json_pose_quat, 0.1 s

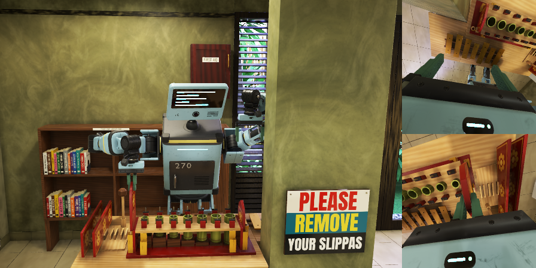R 534 -294 1029, 7 1 -100, 0 -100 -1, 11. L 430 266 1233, 0 0 -100, 0 -100 0, 110. Base. Camera 2088 -91 1538, -98 7 -17, 7 100 1
{"right": {"position": [0.534, -0.294, 1.029], "rotation": [0.004, -0.999, 0.001, -0.035], "gripper": 0.011}, "left": {"position": [0.430, 0.266, 1.233], "rotation": [0.001, 1.000, 0.001, -0.001], "gripper": 0.110}, "base": [0.000, 0.000, 0.000]}

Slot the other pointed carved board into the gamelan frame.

{"right": {"position": [0.533, -0.294, 1.023], "rotation": [0.006, -0.999, 0.001, -0.035], "gripper": 0.000}}
